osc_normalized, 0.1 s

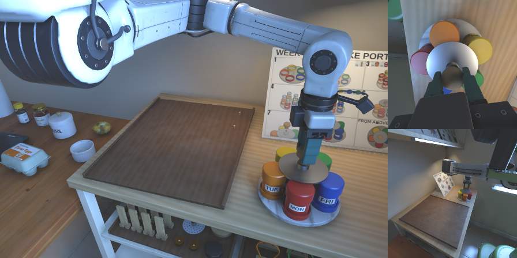R 599 -347 138, 0 0 -100, 97 25 0, 38. Base. Camera 51 -287 531, 79 31 -54, 33 -94 -5

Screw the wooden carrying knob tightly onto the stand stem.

[0.003, 0.004, 0.000, 0.000, 0.000, -0.064, 0.98, 0.000, 0.000, 0.000]
